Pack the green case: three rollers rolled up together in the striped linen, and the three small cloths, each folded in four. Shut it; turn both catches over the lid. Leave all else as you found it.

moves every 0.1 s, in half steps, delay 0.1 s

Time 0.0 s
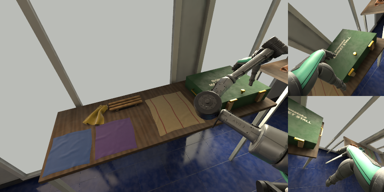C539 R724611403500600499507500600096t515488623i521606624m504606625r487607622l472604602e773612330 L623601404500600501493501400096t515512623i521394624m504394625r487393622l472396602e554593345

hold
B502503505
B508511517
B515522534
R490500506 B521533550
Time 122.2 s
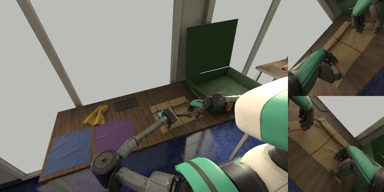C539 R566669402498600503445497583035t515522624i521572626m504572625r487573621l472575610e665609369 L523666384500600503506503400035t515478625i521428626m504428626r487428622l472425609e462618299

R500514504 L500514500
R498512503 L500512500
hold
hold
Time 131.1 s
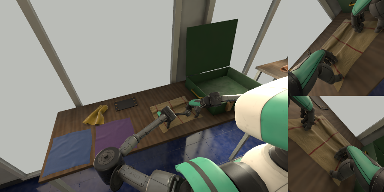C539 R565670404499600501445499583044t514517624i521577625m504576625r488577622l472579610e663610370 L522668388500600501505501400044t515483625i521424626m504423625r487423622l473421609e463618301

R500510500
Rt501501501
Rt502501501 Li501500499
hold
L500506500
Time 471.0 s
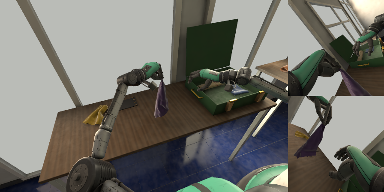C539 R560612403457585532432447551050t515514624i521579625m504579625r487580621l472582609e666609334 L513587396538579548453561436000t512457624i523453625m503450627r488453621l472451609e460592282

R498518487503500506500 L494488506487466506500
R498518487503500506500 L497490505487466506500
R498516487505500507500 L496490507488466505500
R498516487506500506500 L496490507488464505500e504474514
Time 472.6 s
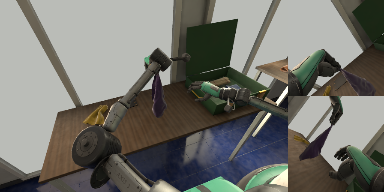C539 R558623395446574540441433544050t515514624i521579625m504579625r487580621l472582609e669619323 L508582400495592538513538408000t513457624i523452625m503450627r488453621l472451609e466577294

hold
hold
hold
hold
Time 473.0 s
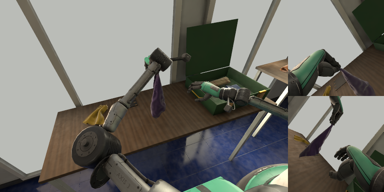C539 R558623395446574540441433544050t515514624i521579625m504579625r487580621l472582609e669619323 L508582400495592538513538408000t513457624i523452625m503450627r488453621l472451609e466577294

hold
hold
hold
hold
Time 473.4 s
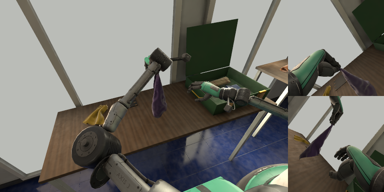C539 R558623395446574540441433544050t515514624i521579625m504579625r487580621l472582609e669619323 L508582400495592538513538408000t513457624i523452625m503450627r488453621l472451609e466577294

hold
hold
hold
hold
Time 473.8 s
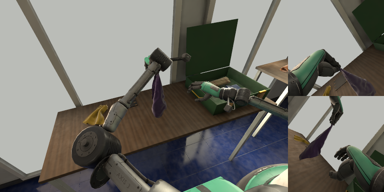C539 R558623395446574540441433544050t515514624i521579625m504579625r487580621l472582609e669619323 L508582400495592538513538408000t513457624i523452625m503450627r488453621l472451609e466577294

hold
hold
hold
hold
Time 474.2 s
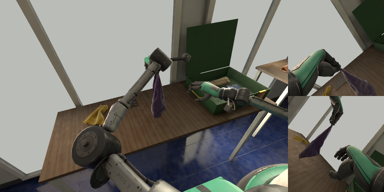C539 R558623395446574540441433544050t515514624i521579625m504579625r487580621l472582609e669619323 L508582400495592538513538408000t513457624i523452625m503450627r488453621l472451609e466577294

hold
hold
hold
hold
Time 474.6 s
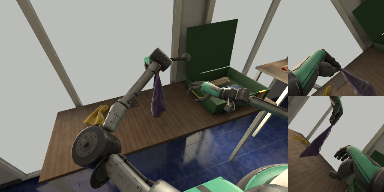C539 R558623395446574540441433544050t515514624i521579625m504579625r487580621l472582609e669619323 L508582400495592538513538408000t513457624i523452625m503450627r488453621l472451609e466577294

hold
hold
hold
hold
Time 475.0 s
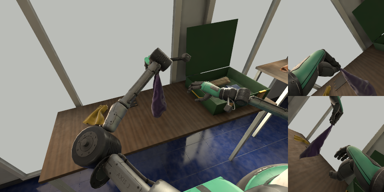C539 R558623395446574540441433544050t515514624i521579625m504579625r487580621l472582609e669619323 L508582400495592538513538408000t513457624i523452625m503450627r488453621l472451609e466577294

hold
hold
hold
hold
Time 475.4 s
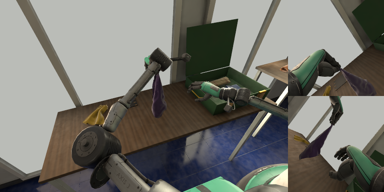C539 R558623395446574540441433544050t515514624i521579625m504579625r487580621l472582609e669619323 L508582400495592538513538408000t513457624i523452625m503450627r488453621l472451609e466577294

hold
hold
L501498498500504500500
L499498497500512500500
L499500497500520500500
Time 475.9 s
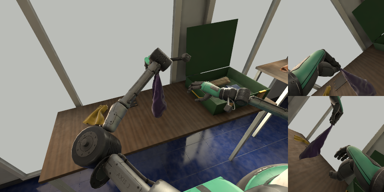C539 R558623395446574540441433544050t515514624i521579625m504579625r487580621l472582609e669619323 L508582400495592538512538408000t513456624i523452625m503450627r488453621l472451609e466577294

L498500496500526500500
L498500496500528500500
L499498497499530497500
L499498497499530497500
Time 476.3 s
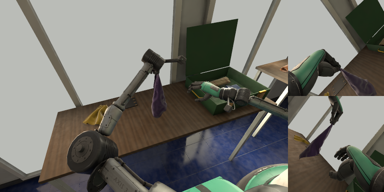C539 R558623395446574540441433544050t515514624i521579625m504579625r487580621l472582609e669619323 L508582399502593538494538408000t513456624i523452625m503450627r488453621l472451609e463578291

L499498497500530500500
L500500496500528500500e493500489
L500500496501528498500
L498498496501530498500
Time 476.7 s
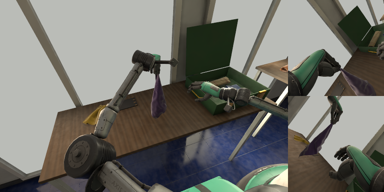C539 R558623395446574540441433544050t515514624i521579625m504579625r487580621l472582609e669619323 L509582399510593536476538410000t513456624i523452625m503450627r488453621l472451609e462579289

L498500496500530500500
L499498497500530500500
L502500497500530500500
L501500498500530500500
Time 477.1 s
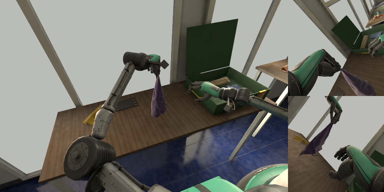C539 R558623395446574540441433544050t515514624i521579625m504579625r487580621l472582609e669619323 L509582398517593534458538418000t513456624i523452625m503450627r488453621l472451609e463580290

L501500498500530500500
L499498497500530500500
L500500496500530500500
L500500496500528500500
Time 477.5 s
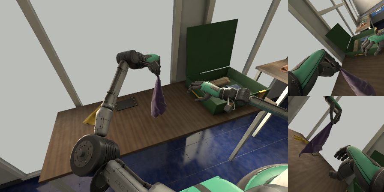C539 R558623395446574540441433544050t515514624i521579625m504579625r487580621l472582609e669619323 L509582397523593530442538428000t513456624i523452625m503450626r488453621l472451609e465581293

L499500497500528500500
L499500497498530499500
L501498498498530499500
L501498498500530500500
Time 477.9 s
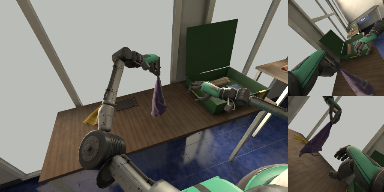C539 R558623395446574540441433544050t515514624i521579625m504579625r487580621l472582609e669619323 L509582396529593524428538441000t513456624i523452625m503450626r488453621l472451609e469581298

L501498498500530500500
L499500497500530500500
L501500498500528500500
L501500498500526500500
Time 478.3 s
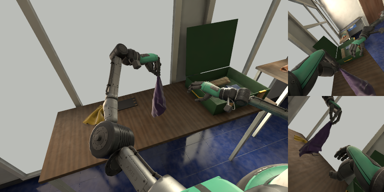C539 R558623395446574540441433544050t515514624i521579625m504579625r487580621l472582609e669619323 L509582396534593518418538457000t513456624i523452625m503450626r488453621l472451609e475578304

L501498498500522500500
L501498498499518502500
L501500498499512502500
L501500498500508500500
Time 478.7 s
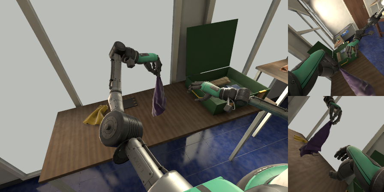C539 R558623395446574540441433544050t515514624i521579625m504579625r487580621l472582609e669619323 L509582395536593512413538470000t513457624i523452625m503450626r488453621l472451609e481574308

hold
L500498500500500500500
hold
hold
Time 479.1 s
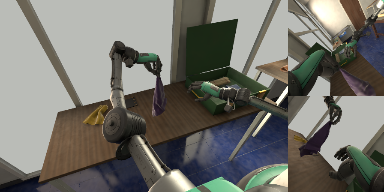C539 R558623395446574540441433544050t515514624i521579625m504579625r487580621l472582609e669619323 L510582395536593512412538471000t513457624i523452625m503450626r488453621l472451609e482574309

hold
hold
hold
hold
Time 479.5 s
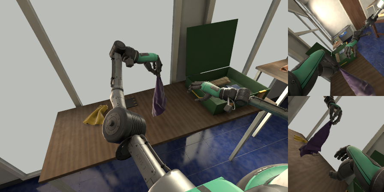C539 R558623395446574540441433544050t515514624i521579625m504579625r487580621l472582609e669619323 L510582395536593512412538471000t513457624i523452625m503450626r488453621l472451609e482574309

hold
hold
hold
L500500496501504503500
L501500491501510503500
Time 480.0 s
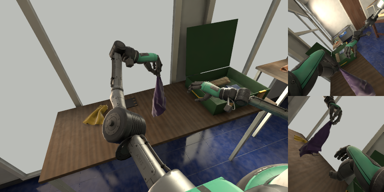C539 R558623395446574540441433544050t515514624i521579625m504579625r487580621l472582609e669619323 L509582395535593512412537472000t513457624i523452625m503450626r488453621l472451609e482574309

L502500488500514504500
L503500486499518506500
L504502484500520507500
L504502484500522507500
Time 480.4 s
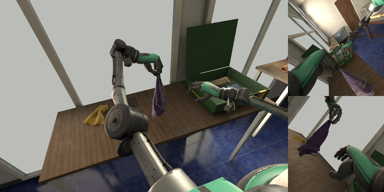C539 R558623395446574540441433544050t515514624i521579625m504579625r487580621l472582609e669619323 L510583393533594508408534480000t513457624i523452625m503450626r488453621l472451609e484572310

L503502483500520507500
L503500483499520509500
L504502481498520508500
L505500482499522506500
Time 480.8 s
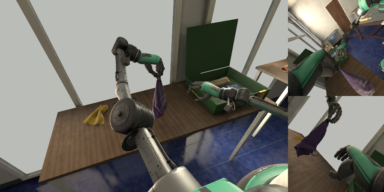C539 R558623395446574540441433544050t515514624i521579625m504579625r487580621l472582609e669619323 L510583389529596504404529495000t513456624i523452625m503450626r488453621l472451609e489568313

L505502482499522506500
L505502482500520507500
L504502481499520509500
L503502483499520509500
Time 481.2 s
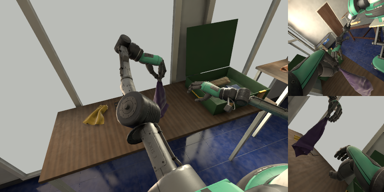C539 R558623395446574540441433544050t515514624i521579625m504579625r487580621l472582609e669619323 L511584385524597500403524509000t513456624i523452625m503450626r488453621l472451609e493565314

L505500482500522507500
Re500500500 L505502482500520507500e512482502
L505502482499518506500e506484501
Re503498499 L499500486499514506500e505480499
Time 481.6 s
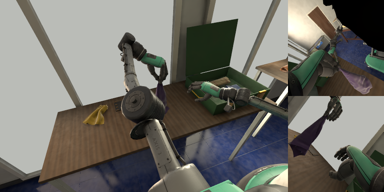C539 R558623395446574540441433545050t515514624i521579625m504579625r487580621l472582609e669619323 L512585382519598497404519522000t513456624i523452625m503450626r488453621l472451609e496562315

L502500488500512504500e504488500
Re502500501 L498502492501508503500e501490498
L500500496500506500500
hold
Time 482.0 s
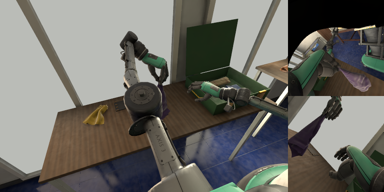C539 R558623395446574540441433544050t515514624i521579625m504579625r487580621l472582609e670618323 L512585380517598496406517529000t513456624i523452625m503450626r488453621l472451609e497559315

hold
L501500498
hold
hold
